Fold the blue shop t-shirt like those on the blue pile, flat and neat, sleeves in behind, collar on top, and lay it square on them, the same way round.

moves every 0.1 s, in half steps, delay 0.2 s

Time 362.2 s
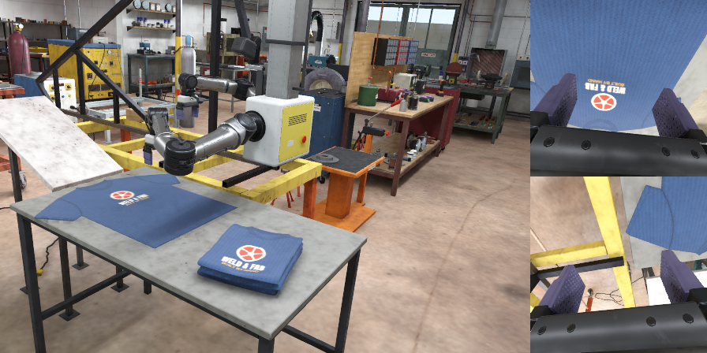C519 R408611778500600500444500417094e473577826 L399634663500600500444500417094e435606591

hold
B500505500
B500518500
B499532499
B499539499
B499534500
B500518500
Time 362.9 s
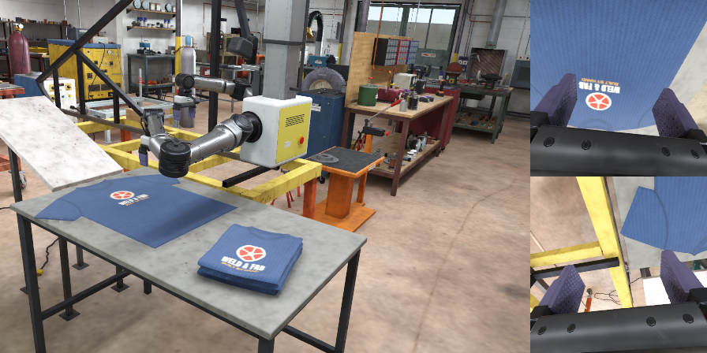C519 R402611768500600500444500417094e467577817 L393634653500600500444500417094e429606582

B500504504
B500498513
B500498525
B500499537
B500500547
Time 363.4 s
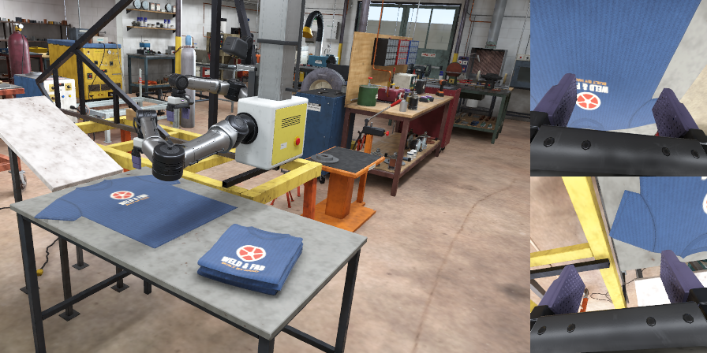C519 R398611761500600500447500415094e461577811 L393634646500600500447500415094e431606575

B500500556
B500500564
B500500571
B500500576
B500500580
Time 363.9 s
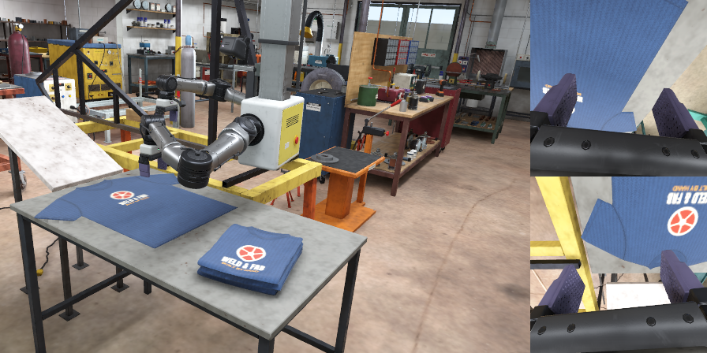C519 R388611735500600500466500406094e439577798 L408634621500600500466500406094e460606561

B500500581
B500500581
B500500579
B500500576
B500500571
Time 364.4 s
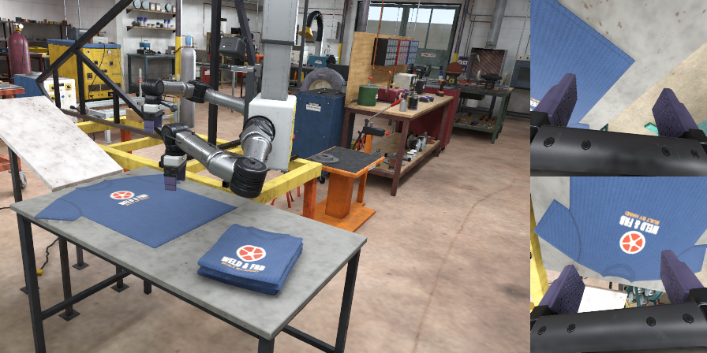C519 R384611697500600500495500400094e415577772 L436634594500600500495500400094e503606551

B500500564
B500500556
B500500547
B500500537
B500500526
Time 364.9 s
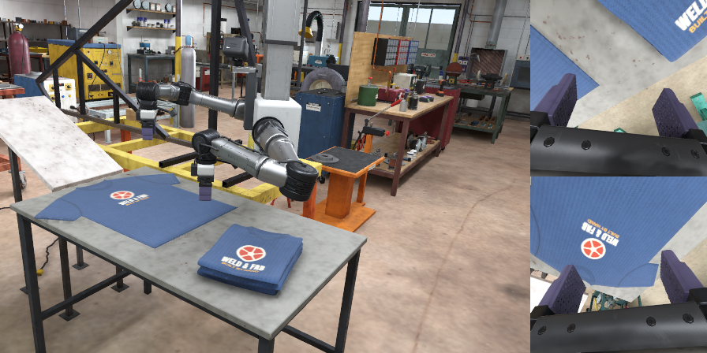C519 R389611668500600500518500402094e402577748 L462634579500600500518500402094e538606553

B500500515
hold
hold
hold
hold
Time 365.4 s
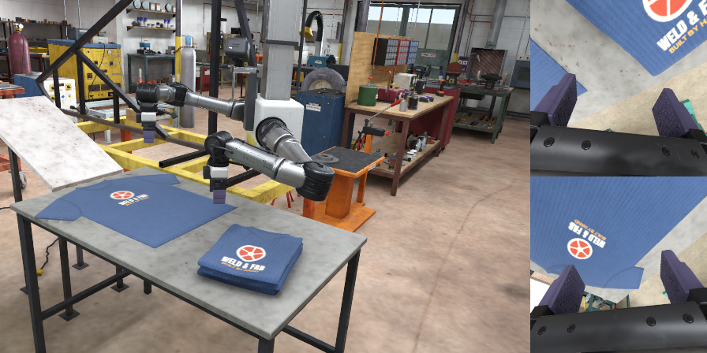C519 R391611662500600500523500403094e400577742 L469634577500600500523500403094e545606554

hold
B500500502
B500500509
B500500520
B500500531
B500500542
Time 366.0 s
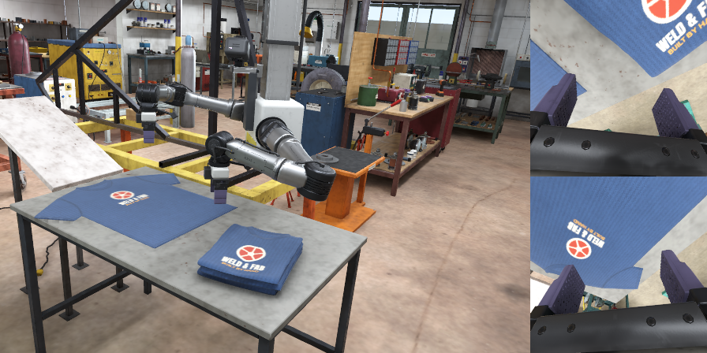C519 R392611659500600500525500403094e399577739 L472634576500600500525500403094e549606555

B500500552
B500500560
B500500567
B500500574
B500500578
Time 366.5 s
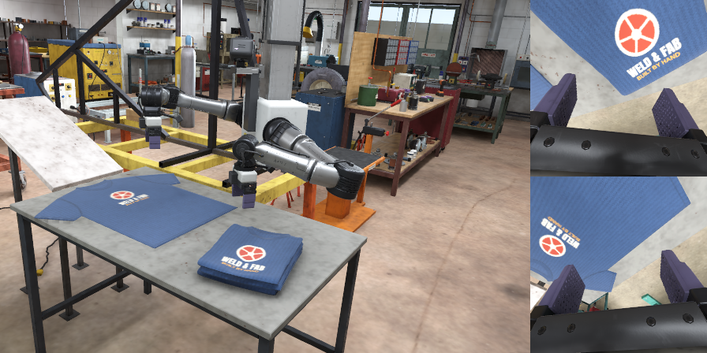C519 R403611636500600500544500410094e394577716 L497634570500600500544500410094e577606565

B500500580
B500500582
B500500581
B500500579
B500500575
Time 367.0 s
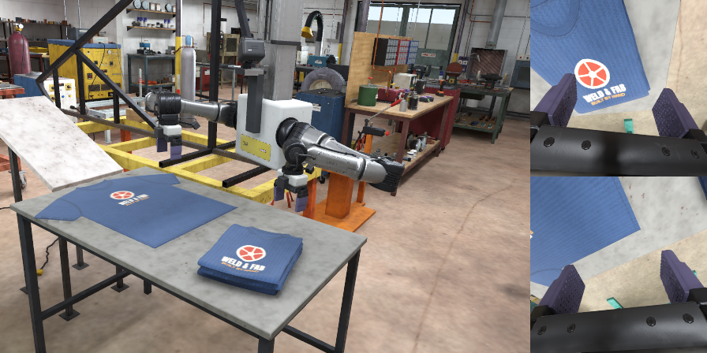C519 R427611607500600500568500427094e395577681 L537634571500600500568500427094e614606589

B500500569
B500500563
B500500555
B500500546
B500500535
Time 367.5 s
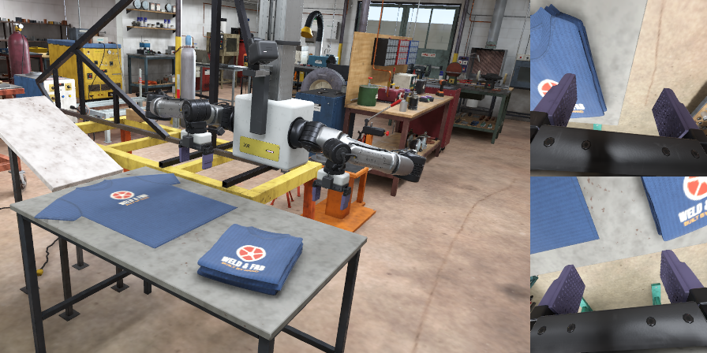C519 R453611588500600500584500445094e404577653 L568634581500600500584500445094e639606618

B500500525
B500500513
hold
hold
hold
